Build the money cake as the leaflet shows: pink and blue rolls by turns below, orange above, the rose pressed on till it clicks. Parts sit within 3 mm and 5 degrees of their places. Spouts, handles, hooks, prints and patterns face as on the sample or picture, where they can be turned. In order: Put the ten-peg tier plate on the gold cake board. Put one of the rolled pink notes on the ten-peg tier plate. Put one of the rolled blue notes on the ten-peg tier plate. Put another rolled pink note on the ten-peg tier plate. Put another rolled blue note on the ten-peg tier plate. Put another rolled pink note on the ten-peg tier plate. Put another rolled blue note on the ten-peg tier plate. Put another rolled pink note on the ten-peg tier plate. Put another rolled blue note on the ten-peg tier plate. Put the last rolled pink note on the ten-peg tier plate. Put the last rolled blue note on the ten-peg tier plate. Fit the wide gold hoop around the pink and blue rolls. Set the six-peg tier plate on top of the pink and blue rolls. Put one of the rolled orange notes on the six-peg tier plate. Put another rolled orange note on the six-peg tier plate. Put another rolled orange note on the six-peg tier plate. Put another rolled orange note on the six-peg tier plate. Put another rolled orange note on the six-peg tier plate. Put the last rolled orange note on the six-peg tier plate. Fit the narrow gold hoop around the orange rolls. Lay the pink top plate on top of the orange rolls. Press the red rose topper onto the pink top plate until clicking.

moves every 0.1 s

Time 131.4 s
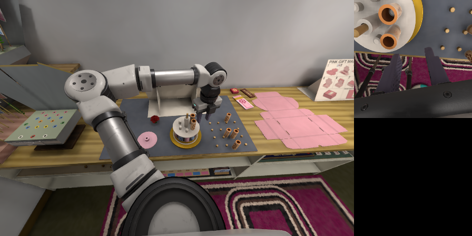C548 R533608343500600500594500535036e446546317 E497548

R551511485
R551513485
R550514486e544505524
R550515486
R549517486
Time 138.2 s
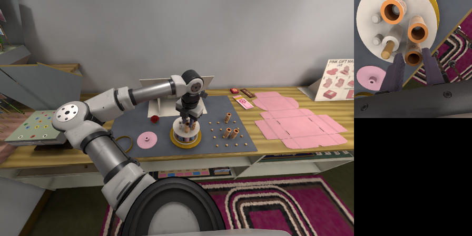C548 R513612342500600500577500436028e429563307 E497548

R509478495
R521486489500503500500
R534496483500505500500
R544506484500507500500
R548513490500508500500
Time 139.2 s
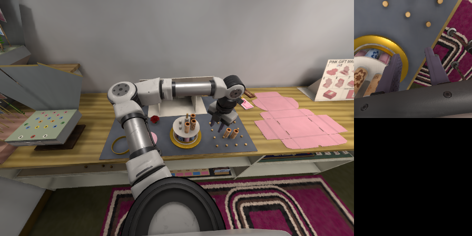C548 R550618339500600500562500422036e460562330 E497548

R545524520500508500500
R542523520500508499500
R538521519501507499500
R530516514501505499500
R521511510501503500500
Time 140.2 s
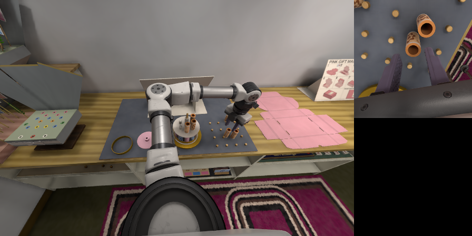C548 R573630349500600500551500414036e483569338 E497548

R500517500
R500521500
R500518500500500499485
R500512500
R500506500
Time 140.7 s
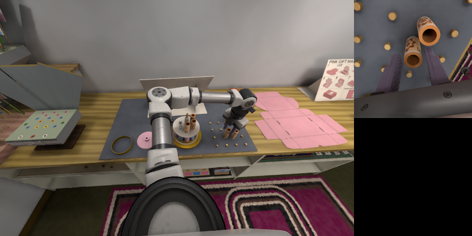C548 R573638349501600500551499414036e483573338 E497548

R500502501
R500501500
hold
hold
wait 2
R500492500
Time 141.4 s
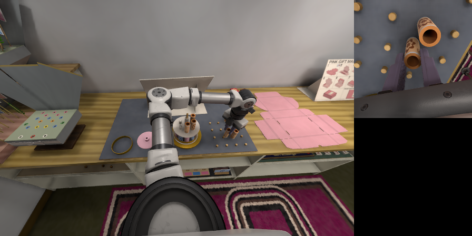C548 R573638349501600500551499414023e483573339 E497548

R499482500
R494474498500502500500
R487472494500504501500
R476470490500507500500
R466468485500510500500
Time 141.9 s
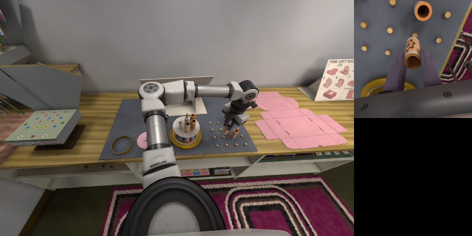C548 R566625346501600500544500410023e477567337 E497548

R459468482500512500500e459488486
R457469481500513501500e459490484
R456471482500513501500
R455471482499513500500
R453472483499514500500
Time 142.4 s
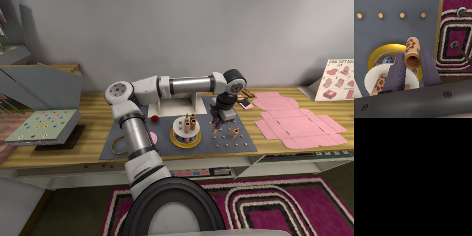C548 R544610337501600500523500403023e456561328 E497548

R452473486499514500500
R451474491500514501500e460489468
R451475497500514501500e461485464
R451477507499515501500e465481462
R452481516499514500500e470486464
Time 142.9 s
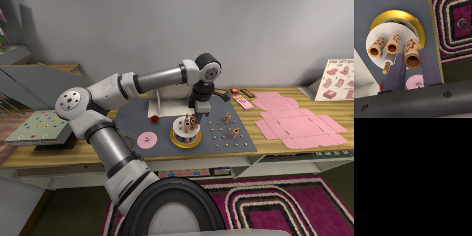C548 R519597337500600500498500400023e435555312 E497548

R455489524499513500500e477495472
R461496526500511500500e484491476
R473505521500508501500e490493484
R484509513
R493508506500502500500
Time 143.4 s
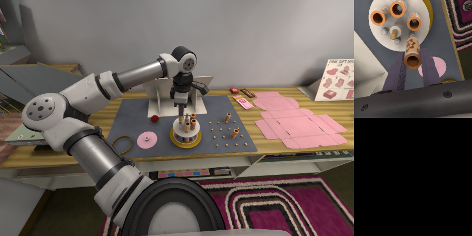C548 R505597346500600500484500401023e428552301 E497548

hold
R500501500
hold
hold
hold
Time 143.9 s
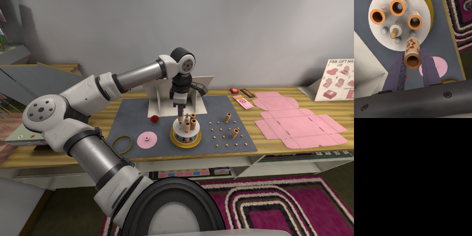C548 R505598347501600500483500401023e427553301 E497548

R499509501
R499519502
R499528502
R500530501
R500526500
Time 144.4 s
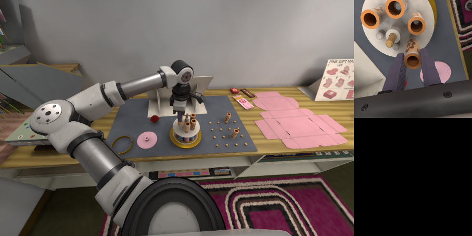C548 R504609347501600500483500401023e426558301 E497548

R500520500
R500516499
R500514499
R501509499
R501504498500500500506
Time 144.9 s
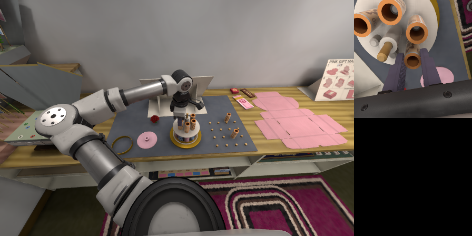C548 R504616347501600500483500401023e425561302 E497548

hold
hold
R500500500
hold
hold
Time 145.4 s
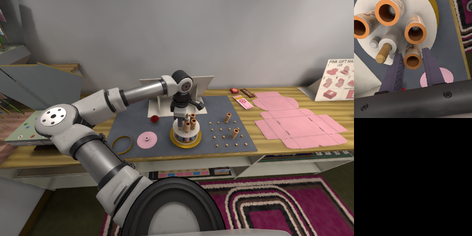C548 R505616346501600500483500401029e425561302 E497548

R500490500
R500479500500500500507
R500468500
R501463500
R505465500
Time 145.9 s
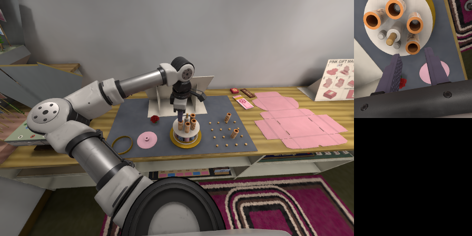C548 R505604347501600500483500401036e426556301 E497548

R511472500
R525487501
R538501501
R548514501
R551521501
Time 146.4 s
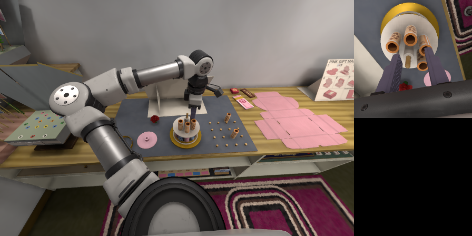C548 R521601347500600500483500401036e436551310 E497548

R552524501
R552525501501500500500
R553525501
R553524501
R552524502
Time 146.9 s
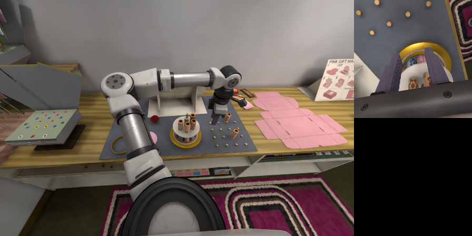C548 R548613347500600500483500401036e457553327 E497548

R552524502
R552524501
R552524500
R549523501
R546522501
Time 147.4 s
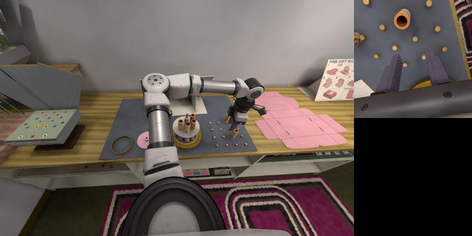C548 R571624347500600500483500401036e482559337 E497548

R536517501
R525511500
R512505500
hold
R500500501
hold
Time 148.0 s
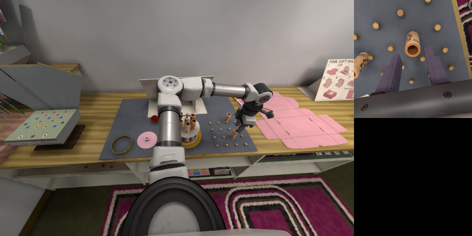C548 R583629347500600500484500401036e493562338 E497548

hold
hold
R500509500
R500517500
R500521500
R500518500500500500485
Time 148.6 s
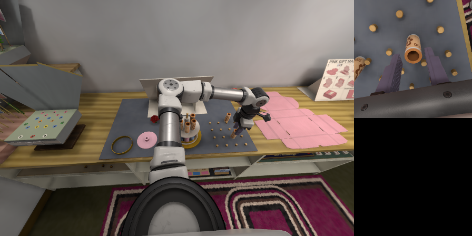C548 R583636347500600500483500401036e493565339 E497548

R500513500
R500507500
hold
hold
hold
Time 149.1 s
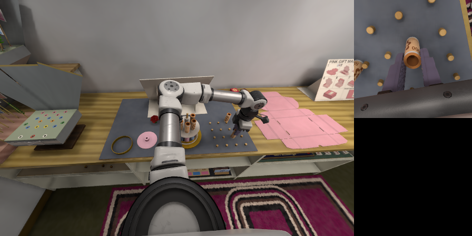C548 R583638347501600500484500401023e493566339 E497548

hold
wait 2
R500491500
R499482500
R495475502500502500500
R488474505500505500500
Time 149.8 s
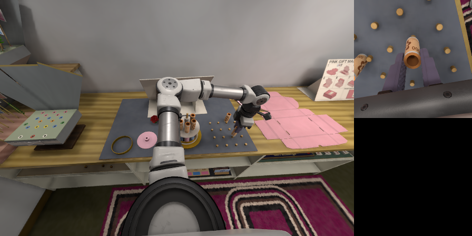C548 R582631348501600500482501402023e492563339 E497548

R476472511500509500500
R466470516500513500500
R459471519500516500500e463492492
R457472520499517500500
R455474521499518501500
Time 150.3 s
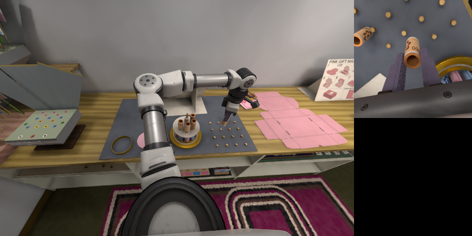C548 R563616356501600500458500409023e476558335 E497548

R455474521500518501500
R455475519500518500500
R454475518500518500500
R453476516500518500500
R452477513500518501500
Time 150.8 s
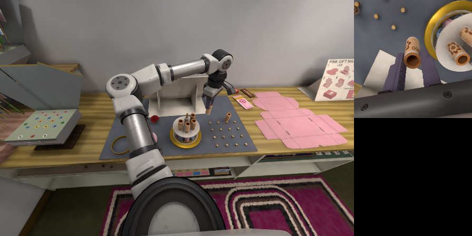C548 R542605365501600500434501425023e459555328 E497548

R451478507500519501500
R451479500500519501500
R451483490500519500500
R451487482500518500500
R454492477500516500500e463497467
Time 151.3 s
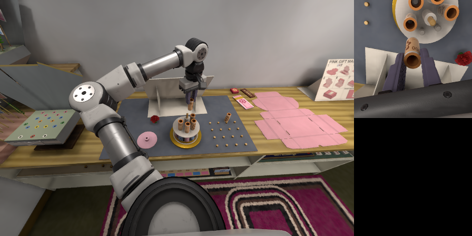C548 R515595363501600501412501453023e441554316 E497548

R460497476500514501500e467491465
R472505481500510501500e477496474
R483510488499506501500e486503485
R493509496499503500500e493505494
R498504499
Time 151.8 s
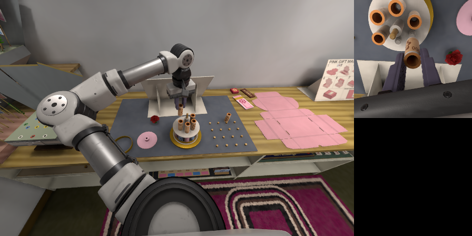C548 R504598356500600500406500465023e430554305 E497548

hold
hold
R500510502
R499520503
R499528503
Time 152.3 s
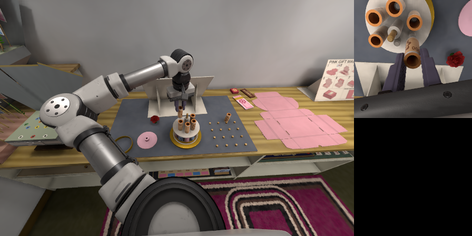C548 R504603357500600500406500465023e430556306 E497548

R500529501
R500526500
R500521500
R500517500
R500514500500500500506
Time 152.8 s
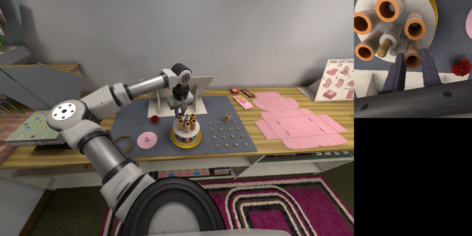C548 R504615357500600500406500465023e429562306 E497548

R500509500
R500503500
hold
hold
hold
R500490500
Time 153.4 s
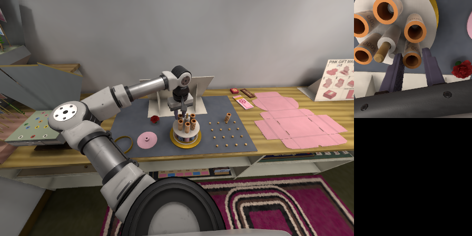C548 R504616357500600500406500465029e429563306 E497548

R501481500500500500507
R504474502
R511475503
R526483508
R540494512500501500500
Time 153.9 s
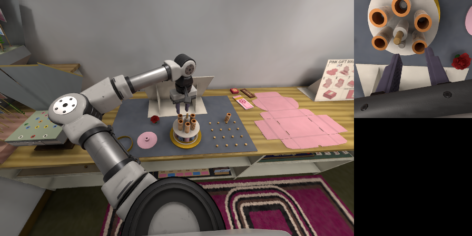C548 R507606358500600500406500465036e433557310 E497548

R549505516
R552512517500501500500
R552517516
R552519516500501500500
R551520516
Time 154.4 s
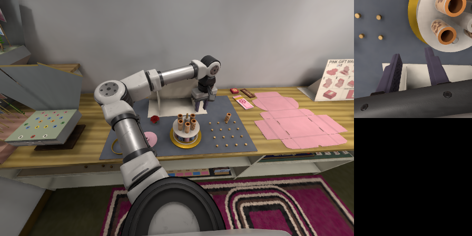C548 R535611366500600500406500467036e453558326 E497548

R552520516501501499500
R552520516501501499500
R551520516
R551520516501501500500
R551520516
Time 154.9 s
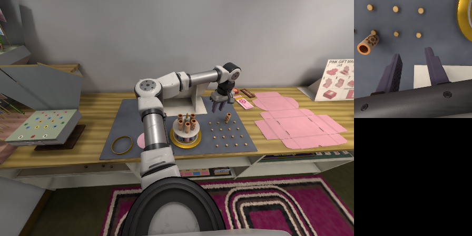C548 R558620373500600500405500468036e478564337 E497548

R549519516500502500500
R545518514
R535514511
R524510508501500499500
R512504505
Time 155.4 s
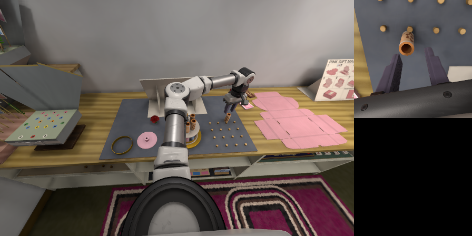C548 R581629380500600500405500470036e500569339 E497548

hold
hold
R500500500
R500502500
R500509500
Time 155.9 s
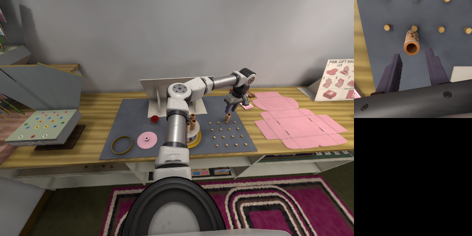C548 R583630380501600500405501470036e501569339 E497548

R500517500
R500520500
R500518500500500500485
R500512500
R500507500
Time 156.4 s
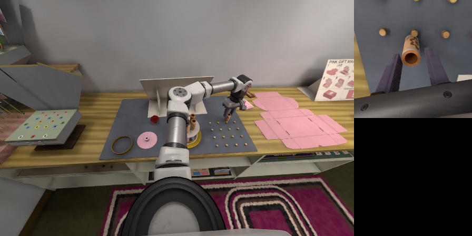C548 R582638380501600500405501470036e501573340 E497548

hold
hold
hold
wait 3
R500491500
R499481500
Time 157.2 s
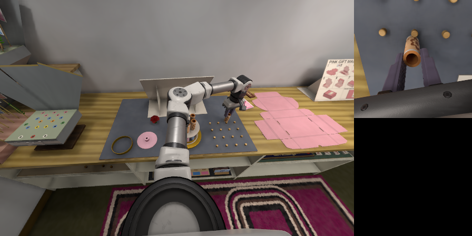C548 R582637380501600500405501470023e501573340 E497548

R494474500500501500500
R486473499500502500500
R473470500500503500500
R462468499500504500500
R455468499500504500500
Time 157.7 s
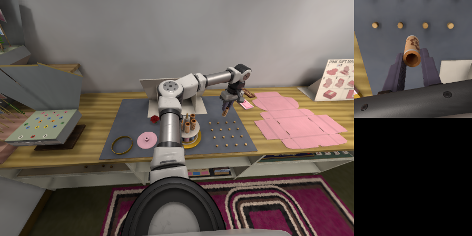C548 R573623380501600501404501474023e491565339 E497548

R452470498500504500500
R452471499500505500500
R451472498499505501500
R451472497499505501500
R451473495500505500500
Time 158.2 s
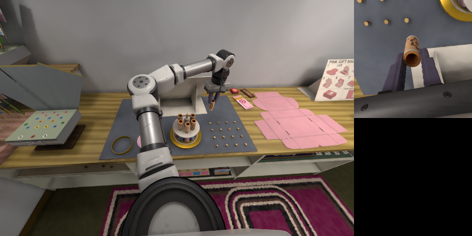C548 R548608379501600501402501482023e470558333 E497548

R451474492500505500500
R451476488499505500500
R453478482499505501500
R455481475500505501500
R459488470500505500500
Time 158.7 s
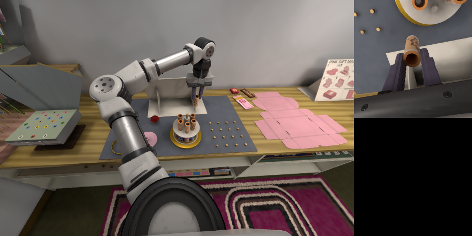C548 R524596372500600501400500491023e449553322 E497548

R465495469499505500500
R476504477
R487510486
R494509494500501500500
R498504498
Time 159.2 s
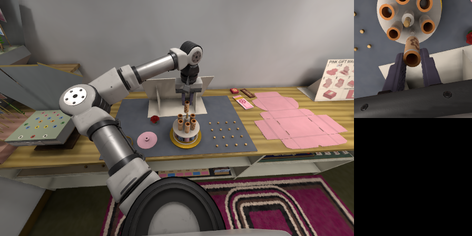C548 R512598362500600500400500496023e437554313 E497548

R500500500500500500500
hold
R500502500
R500510501
R500519501
